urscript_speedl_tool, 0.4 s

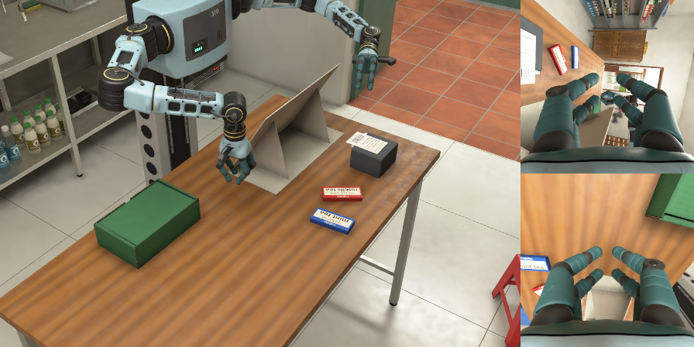R -71 1044 1350, 0 100 0, -91 0 40, 12, tips 19 -14 131, 19 14 131, -19 14 131, -19 -14 131. L 323 932 1679, -19 20 -96, -3 -98 -20, 22, tips 19 20 131, 19 -18 131, -19 -19 131, -19 18 131. Base. Camera 1984, 0 61 79, 100 0 0

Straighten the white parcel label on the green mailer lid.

speedl(in_tool([0.000, 0.000, 0.000, 0.00, 0.00, 0.00]), a=5) # right
rq_move(227) # right
set_thumb([0.000, 0.000, 0.000]) # right
set_index([0.000, 0.000, 0.000]) # right
set_middle([0.000, 0.000, 0.000]) # right
set_ring([0.000, 0.000, 0.000]) # right
speedl(in_tool([-0.022, -0.239, -0.010, -0.01, 0.02, -0.01]), a=5) # left
rq_move(202) # left
set_thumb([0.000, -0.004, 0.000]) # left
set_index([0.000, 0.004, 0.000]) # left
set_middle([0.000, 0.003, 0.000]) # left
set_ring([0.000, 0.000, 0.000]) # left
set_base([0.000, 0.000, 0.000])
